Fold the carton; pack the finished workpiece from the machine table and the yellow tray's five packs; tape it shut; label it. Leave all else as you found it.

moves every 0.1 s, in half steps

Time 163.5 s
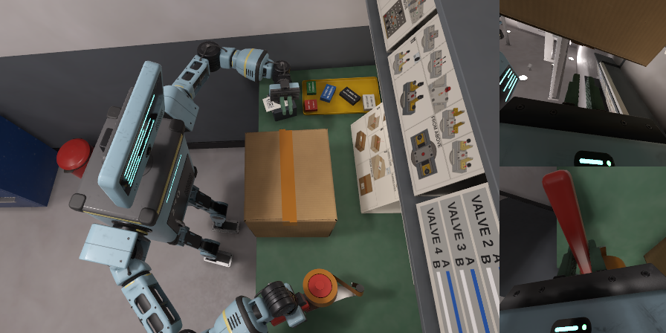C565 R505782244528595486459525588022e421741218 L504745408507484401599511505013e426746486

R503442483482470494500 L515416486485492514500
R503440483481470496500 L518418480484492516500
R502442485481470496500 L522420478484492516500
R504440486481470496500 L524420475484494516500
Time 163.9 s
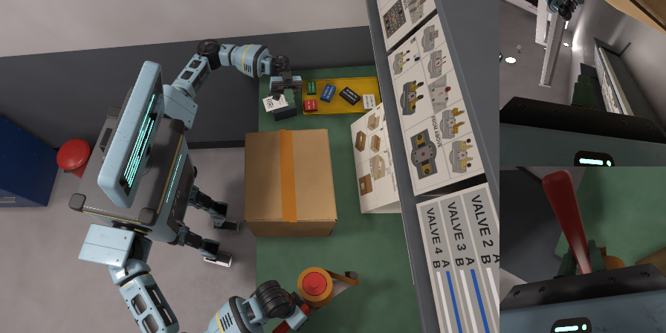C565 R505768240535591479438539568022e420736216 L508725403515474405597524508000e428744485

R503440483480472498500 L524422470481494517500
R503442483479472497500 L526424467480494519500
R502442485479472497500 L527428465481496521500
R501442487478472499500 L526430459481498521500
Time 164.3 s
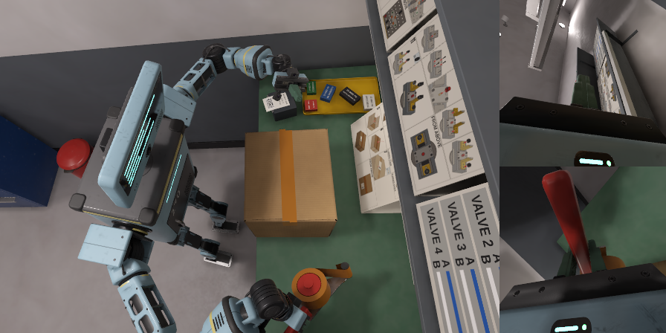C565 R506756236541587472426550545022e419730216 L513708396522464409592539507000e435747481

R501442487478472499500 L526434455481498521500
R503444488477472500500 L527440453483498522500
R502442489477474500500 L526444450482500524500
R501442491477474500500 L524446449482502524500
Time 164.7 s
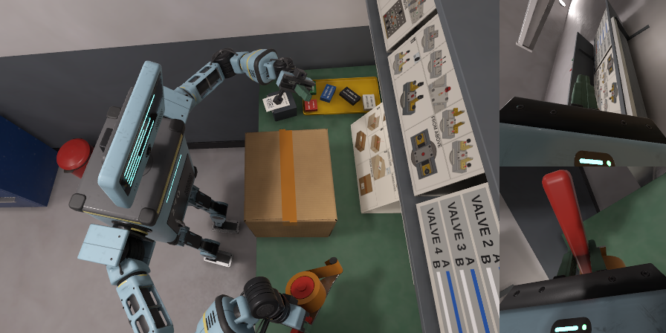C565 R506746234546582466419555522022e418725216 L518696387528457414585552502000e445748475

R501444491477476500500 L522452446483504525500
R501446494474476501500 L520456445483504525500
R500448496474476501500 L520460442484504523500
R499450497474478501500 L516464440486506524500
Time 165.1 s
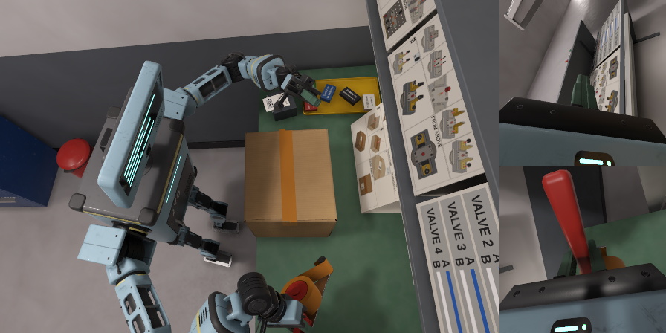C565 R507733232553574459417555492022e417720216 L523685373534452419572568490000e455746467

R499448497473478503500 L514464436485506526500
R502452501472478505500 L512468435486508524500
R501452503472480505500 L508472433488508525500
R500454504472480505500 L505476431488508525500
